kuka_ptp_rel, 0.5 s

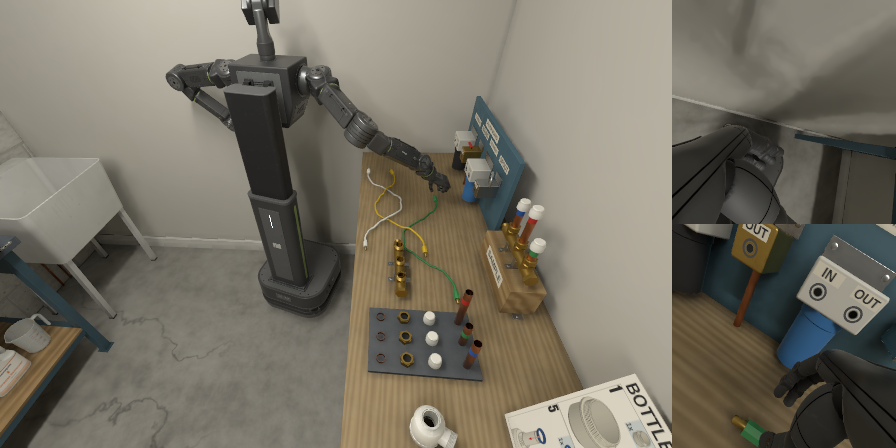R joints 110 136 -137 79 54 -16 52, 98 -719 911, 21 2 -98, 29 -96 5, 32, tips 12 17 104, 20 62 105, 5 62 105, -8 34 56, -18 33 50. L joints -58 89 -20 139 162 10 0, 162 167 967, -7 -96 -28, -46 -22 86, 81, tips 13 10 103, 18 -89 104, 3 -90 105, -11 -90 102, -24 -88 86. Torso joints 875. Base. Camera -1090 -759 1723, 68 31 -66, 37 -93 -5

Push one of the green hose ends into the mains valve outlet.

R: PTP_REL {A1 8.51, A2 -0.17, A3 -6.61, A4 -7.13, A5 -2.45, A6 2.53, A7 -0.63}
R: GRIP(32.7)
L: PTP_REL {A1 0.21, A2 -0.04, A3 -0.09, A4 -0.03, A5 0.45, A6 -0.06, A7 -0.40}
